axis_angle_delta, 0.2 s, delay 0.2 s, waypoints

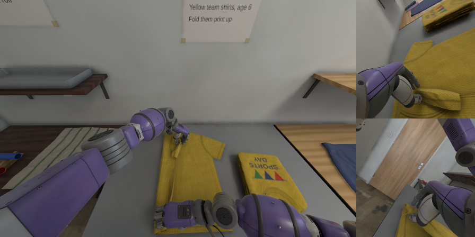R 244 48 33, 0 46 -89, 0 89 46, 22, tips 15 28 124, 22 65 126, 4 66 126, -13 69 122. L 604 -12 33, -6 16 -99, -32 93 17, 20, tips 15 -29 124, 22 -64 126, 4 -64 125, -13 -66 122. Base. Head 0 40. Camera 164 0 583, 77 0 -64, 0 -100 0

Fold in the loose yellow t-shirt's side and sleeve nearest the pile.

right position: 0.1 -0.6 0.0; rotation: -1.00 0.01 0.06 5.6; gripper: 3.8; thumb: 0.0 -0.8 0.0; index: -0.2 0.8 -0.1; middle: 0.1 0.8 0.0; ring: 0.1 0.5 -0.1
left position: 0.0 -0.5 0.0; rotation: -0.82 -0.34 0.46 2.8; gripper: 3.5; thumb: 0.0 0.9 0.0; index: -0.1 -0.8 -0.1; middle: 0.0 -0.8 0.0; ring: 0.1 -0.6 -0.1
base: 0.0 0.0 0.0
